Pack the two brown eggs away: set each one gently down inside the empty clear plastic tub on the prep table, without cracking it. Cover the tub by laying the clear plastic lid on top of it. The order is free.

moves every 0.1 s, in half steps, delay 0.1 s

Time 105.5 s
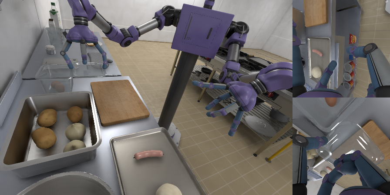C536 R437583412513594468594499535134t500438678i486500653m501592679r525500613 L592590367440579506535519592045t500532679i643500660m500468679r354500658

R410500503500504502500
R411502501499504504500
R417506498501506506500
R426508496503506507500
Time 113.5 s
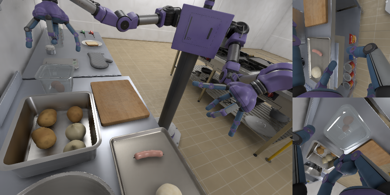C536 R404567417511593465595500530178t500399679i486500653m500597679r525500613 L592590367440579507535519592045t500532679i643500660m500468679r354500658

L500498502
hold
hold
hold
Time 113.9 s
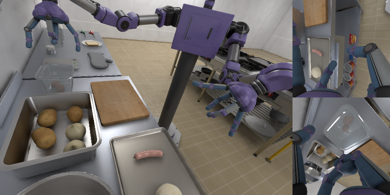C536 R404567417511593465595500531178t500399679i486500653m500597679r525500613 L592590367440579507535519592045t500532679i643500660m500468679r354500658

done
